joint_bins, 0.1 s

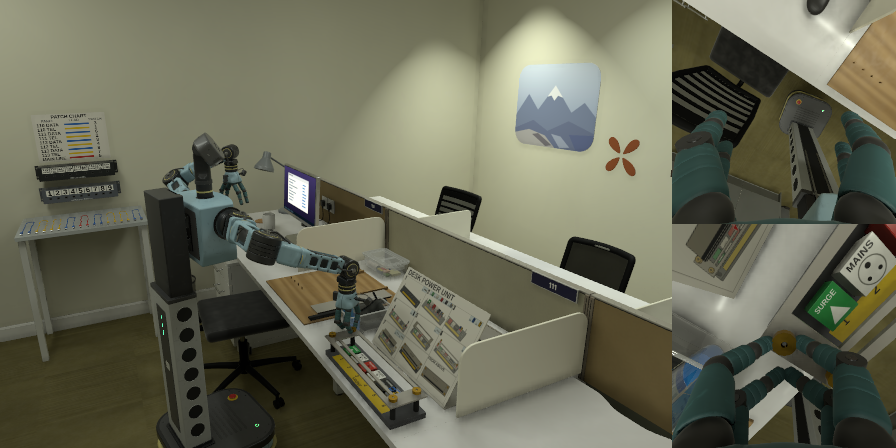R joints 73 106 -96 103 89 -67 152, 306 -551 838, 1 0 -100, -90 -43 -1, 18, tips 18 -17 131, 19 18 131, -19 7 127, -19 -5 127. L joints 151 83 -114 127 -62 115 -22, 310 322 1126, 0 1 -100, 34 -94 -1, 112, tips 19 66 131, 19 -66 131, -19 -66 131, -19 66 131. Torso joints 677. Base. Camera -634 -1800 1672, 56 78 -28, 81 -59 -2

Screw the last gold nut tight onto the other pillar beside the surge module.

127 128 129 128 128 128 130 7 128 128 128 128 128 128 128 128 128 128 128 128 128 128 128 128 128 128 128 255 128 128 128 128 128 128 128 128 128 128 128 128 128 128 128 128
